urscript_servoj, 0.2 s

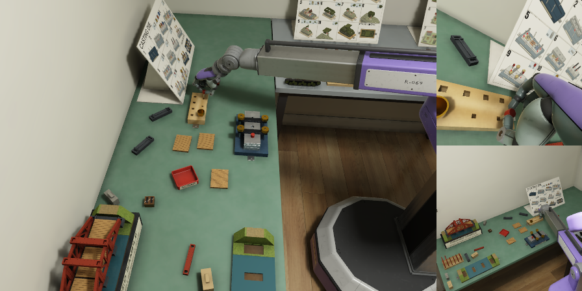R joints 19 79 292 -6 -42 12, 875 -282 52, 1 2 -100, 89 -46 0, 0, tips 18 35 104, 19 59 104, 7 33 76, -8 29 69, -17 31 61. Torso joints 702. Base. Camera 758 807 975, 3 -66 -75, -100 -7 2
servoj([0.3329, 1.3779, 0.292, -0.1039, -0.7370, 0.2014])
rq_move(255)
set_thumb([0.018, 0.035, 0.104])
set_index([0.019, 0.059, 0.104])
set_middle([0.007, 0.033, 0.076])
set_ring([-0.008, 0.029, 0.069])
set_little([-0.017, 0.031, 0.061])
set_torso([0.702])
set_base([0.000, 0.000, 0.0000])

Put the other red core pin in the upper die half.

servoj([0.3365, 1.3956, 0.266, -0.0382, -0.7540, 0.1016])
set_thumb([0.018, 0.037, 0.102])
set_index([0.020, 0.056, 0.102])
set_ring([-0.008, 0.029, 0.068])
set_little([-0.016, 0.031, 0.062])
set_base([0.000, 0.000, 0.0001])
